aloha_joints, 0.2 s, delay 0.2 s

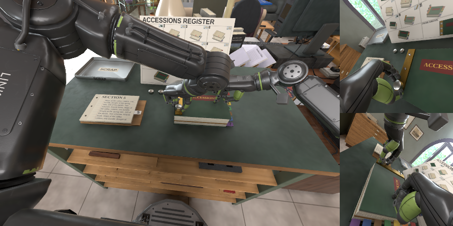R joints 65 50 -55 94 114 -62 -46, 497 -130 68, 7 35 -93, 19 92 36, 0, tips 21 44 80, 17 52 126, 6 44 75, -10 40 66, -20 34 61. L joints 118 4 -110 100 90 -97 138, 441 15 80, 0 0 -100, -67 -74 0, 25, tips 15 -30 124, 24 -69 125, 6 -70 124, -10 -43 56, -22 -42 51. Torso joints 326. Base. Head 7 49. Camera 98 7 432, 65 8 -75, 12 -99 0
[2.061, 0.077, -1.916, 1.753, 1.576, -1.689, 2.402, 0.26, 0.015, -0.030, 0.124, 0.024, -0.069, 0.125, 0.006, -0.070, 0.124, -0.010, -0.043, 0.056, -0.022, -0.042, 0.051, 1.127, 0.872, -0.964, 1.647, 1.985, -1.076, -0.805, 0.00, 0.021, 0.044, 0.080, 0.017, 0.052, 0.126, 0.006, 0.044, 0.075, -0.010, 0.040, 0.066, -0.020, 0.034, 0.061, 0.326, 0.000, 0.000, 0.000, 0.120, 0.852]

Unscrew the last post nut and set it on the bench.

[2.072, 0.365, -1.915, 2.046, 1.260, -1.258, 1.701, 0.21, 0.015, -0.031, 0.124, 0.024, -0.067, 0.125, 0.006, -0.066, 0.124, -0.011, -0.042, 0.056, -0.021, -0.041, 0.051, 1.117, 0.870, -0.976, 1.642, 1.973, -1.078, -0.812, 0.00, 0.021, 0.044, 0.080, 0.017, 0.048, 0.125, 0.006, 0.043, 0.074, -0.010, 0.040, 0.066, -0.020, 0.034, 0.061, 0.326, 0.000, 0.000, 0.000, 0.120, 0.852]
